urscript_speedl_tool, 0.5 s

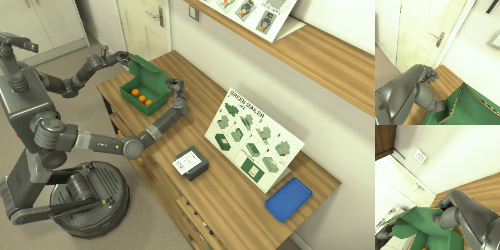R -106 935 1068, -72 15 68, 69 0 73, 0, tips 16 37 124, 22 49 125, 4 50 126, -12 61 120, -28 49 110. L -331 940 1249, 87 49 7, 8 0 -100, 61, tips 13 -10 124, 21 -86 125, 4 -86 126, -12 -87 122, -27 -88 109. Base. Camera 1932, 0 78 63, 100 0 0

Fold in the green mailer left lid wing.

speedl(in_tool([0.000, 0.000, 0.001, 0.00, 0.00, 0.00]), a=5) # right
rq_move(255) # right
set_thumb([0.000, 0.000, 0.000]) # right
set_index([0.000, 0.000, 0.000]) # right
set_middle([0.000, 0.000, 0.000]) # right
set_ring([0.000, 0.000, 0.000]) # right
set_little([0.000, 0.000, 0.000]) # right
speedl(in_tool([0.014, 0.005, 0.028, -0.60, 0.11, 0.30]), a=5) # left
rq_move(80) # left
set_thumb([0.003, 0.002, 0.002]) # left
set_index([0.000, 0.000, 0.000]) # left
set_middle([0.000, 0.000, 0.000]) # left
set_ring([0.000, 0.000, 0.000]) # left
set_little([0.000, 0.000, 0.000]) # left
set_base([0.000, 0.000, 0.000])
